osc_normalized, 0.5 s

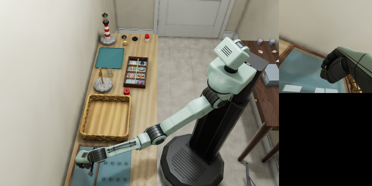R 813 -344 79, 1 0 -100, 42 -91 0, 8, tips 20 41 149, 31 70 150, 8 68 150, -13 49 71. Base. Camera 948 297 1522, -42 -45 -79, -73 69 0

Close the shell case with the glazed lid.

[-0.004, 0.002, 0.092, 0.000, 0.000, 0.000, 1.00, -0.003, 0.023, -0.011, -0.001, -0.006, -0.002, 0.001, -0.006, -0.005, 0.000, 0.011, -0.015, 0.000, 0.000, 0.000]
